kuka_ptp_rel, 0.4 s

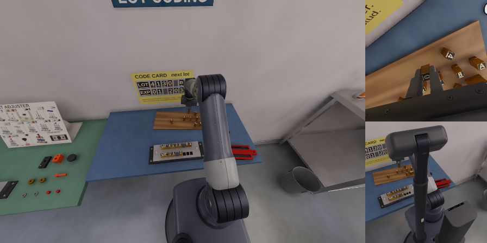R joints -3 59 55 0 66 19, 650 30 67, -1 0 -100, -28 -96 0, 15. Torso joints 542. Base. Head -6 50. Camera 18 145 713, 63 -7 -77, -11 -99 0

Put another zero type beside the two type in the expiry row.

PTP_REL {A1 -1.70, A2 -9.96, A3 14.93, A4 -0.10, A5 -5.22, A6 -17.31}
GRIP(0.1)
